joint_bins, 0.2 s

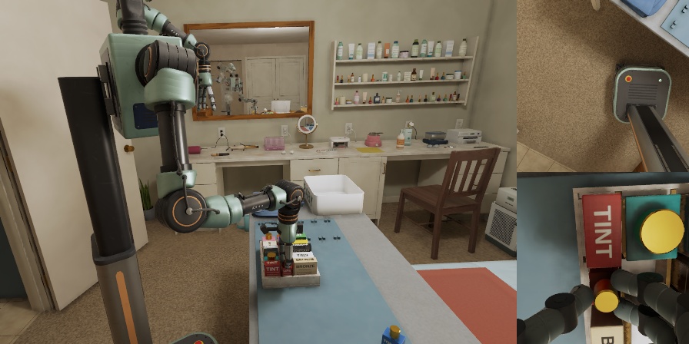R joints -13 17 102 18 -88 -57, 345 -311 95, 0 4 -100, 50 87 3, 13, tips 0 -16 145, 12 14 147, -12 15 146. L joints -4 145 128 -43 56 -65, 374 323 542, 0 0 -100, 0 -100 0, 126, tips 0 75 145, 12 -74 147, -12 -74 147. Torso joints 922. Base. Camera -119 -910 633, 50 81 -30, 85 -53 -3

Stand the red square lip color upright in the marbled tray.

127 129 129 128 128 128 35 128 128 128 128 128 128 128 128 128 128 128 128 128 128 128 255 128 128 128 128 128 128 128 128 128 128 128 128 128
